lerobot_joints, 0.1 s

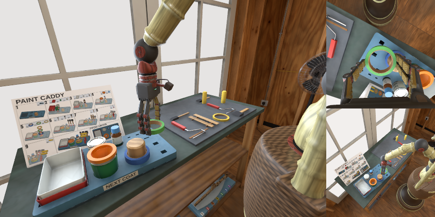R joints -52 13 28 97 -1 42 2, 366 427 997, 1 0 -100, -77 63 -1, 95. Torso joints 265. Base. Camera -153 516 1278, 89 -24 -38, -27 -96 -4
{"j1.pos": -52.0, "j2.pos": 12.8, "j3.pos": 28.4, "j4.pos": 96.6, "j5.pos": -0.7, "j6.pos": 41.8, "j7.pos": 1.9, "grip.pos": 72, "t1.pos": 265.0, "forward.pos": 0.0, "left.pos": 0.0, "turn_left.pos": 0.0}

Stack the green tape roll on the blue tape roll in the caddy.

{"j1.pos": -56.3, "j2.pos": 16.8, "j3.pos": 27.6, "j4.pos": 92.4, "j5.pos": 0.1, "j6.pos": 42.8, "j7.pos": 2.6, "grip.pos": 71, "t1.pos": 265.0, "forward.pos": 0.0, "left.pos": 0.0, "turn_left.pos": 0.0}
